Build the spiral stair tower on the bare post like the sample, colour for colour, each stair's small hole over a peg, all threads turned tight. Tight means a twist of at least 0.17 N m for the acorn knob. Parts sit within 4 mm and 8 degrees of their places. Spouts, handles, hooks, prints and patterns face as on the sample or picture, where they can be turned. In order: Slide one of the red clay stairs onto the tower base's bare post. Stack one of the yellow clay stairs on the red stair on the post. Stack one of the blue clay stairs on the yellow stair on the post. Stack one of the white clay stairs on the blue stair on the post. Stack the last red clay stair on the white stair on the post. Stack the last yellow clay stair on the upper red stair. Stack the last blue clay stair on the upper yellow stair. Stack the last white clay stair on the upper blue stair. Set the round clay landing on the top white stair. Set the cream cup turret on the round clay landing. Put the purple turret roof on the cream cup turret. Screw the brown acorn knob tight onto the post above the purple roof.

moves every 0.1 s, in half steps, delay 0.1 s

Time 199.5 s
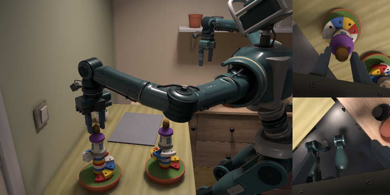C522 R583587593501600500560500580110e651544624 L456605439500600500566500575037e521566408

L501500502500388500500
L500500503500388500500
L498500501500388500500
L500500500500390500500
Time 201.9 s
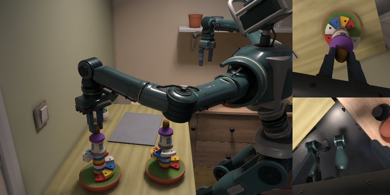C522 R583587593501600500560500580110e651543624 L455604440500600500430500429023e521566408

Re499500498 L500506500500564500500e502494499
L500506500500592500500
L500506500500604500500
L500506500500606500500
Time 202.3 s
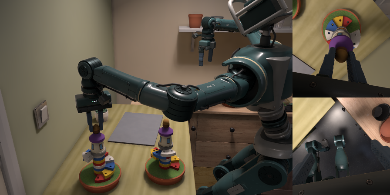C522 R583587593501600500560500580110e651543623 L455604440500600500404500472023e521565408

L500506500498606501500
L503506500498608501500
L503506500500608500500
L502506499500608500500
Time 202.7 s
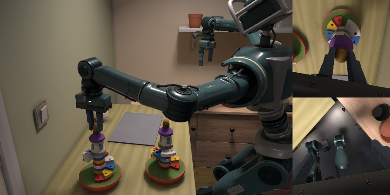C522 R583587593501600500560500580110e651543623 L455604440500600500412500548023e521566408

L502506499500608503500
L502506499501606502500
L502506499500606500500
L503506497500608500500e506496498
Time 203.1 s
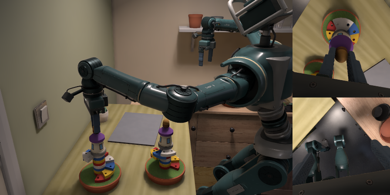C522 R583587593501600500560500580110e651543623 L455605440500600500470500595023e521566408

L503506497500608500500
L503506497500606500500
L503506497500606500500
L502506496500606500500
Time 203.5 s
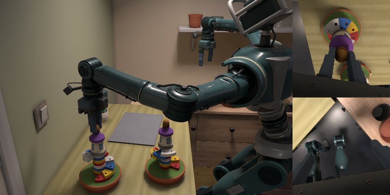C522 R583587593501600500560500580110e651543623 L455605440500600500546500589023e521566408

L502506496500606500500
L502506496500606500500
L500506497498608501500
L500506497498608501500
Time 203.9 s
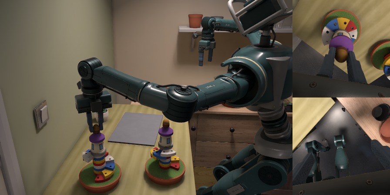C522 R583587593501600500560500580110e651543623 L455605440500600500595500532023e521566408

L500506497498606501500
L499506496498606501500
L499506496500608503500e503496497
L499506496500606503500
